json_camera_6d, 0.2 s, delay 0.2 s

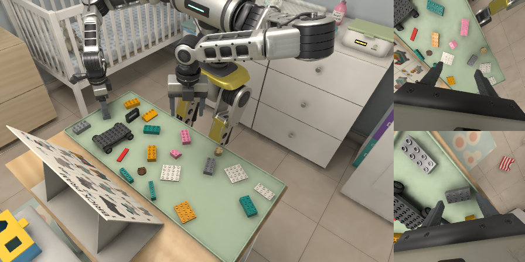R -385 -106 1114, -5 70 71, -39 -67 63, 75. L -30 -60 831, -5 70 71, 100 0 7, 75. Base. Camera 787, 4 -70 -71
{"right": {"position": [-0.385, -0.106, 1.114], "rotation": [-0.921, 0.245, -0.302, -0.386, -0.669, 0.635], "gripper": 0.075}, "left": {"position": [-0.030, -0.060, 0.831], "rotation": [-0.049, -0.715, 0.697, 0.998, -0.002, 0.068], "gripper": 0.075}, "base": [0.000, 0.000, 0.000]}

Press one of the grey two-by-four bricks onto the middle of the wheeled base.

{"right": {"position": [-0.385, -0.106, 1.116], "rotation": [-0.921, 0.245, -0.303, -0.387, -0.669, 0.635], "gripper": 0.075}, "left": {"position": [-0.031, -0.057, 0.834], "rotation": [-0.049, -0.714, 0.698, 0.998, -0.002, 0.068], "gripper": 0.075}, "base": [0.000, 0.000, 0.000]}
